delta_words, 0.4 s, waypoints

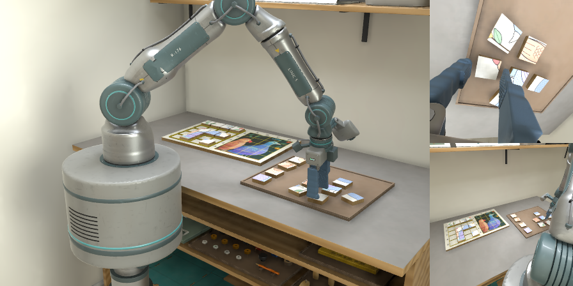R 324 601 1341, 12 98 17, 57 -21 80, 56. Base. Camera 652, 0 33 94, 100 0 0

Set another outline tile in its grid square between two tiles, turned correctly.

R down 20 away 1 tipaway 0 B500500500
